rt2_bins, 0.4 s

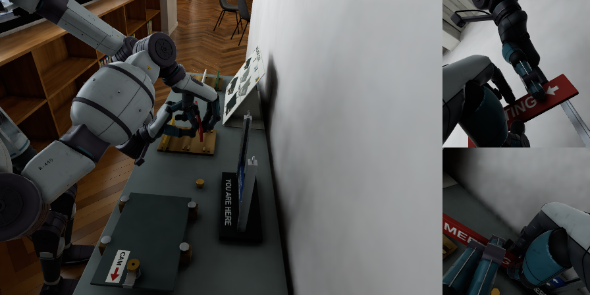R 640 -173 221, 2 -1 -100, 100 1 2, 2, tips 22 46 153, 29 69 154, 6 69 154. L 642 -120 209, 100 -4 -3, -3 -2 -100, 20, tips 25 -30 134, 25 -85 136, 9 -56 78. Base. Camera 554 -896 663, 17 79 -58, 98 -16 7

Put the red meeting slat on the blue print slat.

0 128 128 128 128 128 128 255 128 128 128 128 128 128 128 128 128 128 128 128 128 128 128 208 128 132 129 128 125 128 128 128 128 128 128 128
